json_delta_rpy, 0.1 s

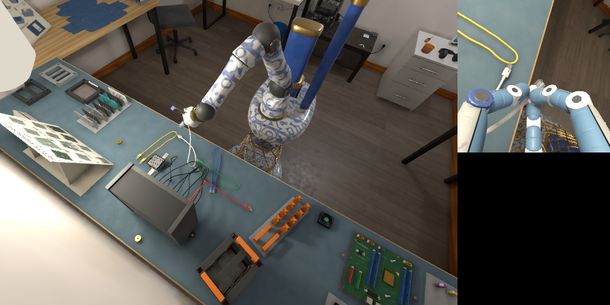R 387 -341 154, -23 -58 -78, -97 22 12, 5, tips 0 -14 145, 3 1 140, -12 7 146. Base. Camera 915 93 953, -49 -18 -85, -44 89 7

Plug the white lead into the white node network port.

{"arm": {"position": {"x": 1.5, "y": 0.1, "z": 13.3}, "rotation": {"roll": -0.9, "pitch": -2.8, "yaw": 4.2}, "grip": 0.00, "middle": {"middle_x": -2.7, "middle_y": 1.1, "middle_z": 0.8}}}
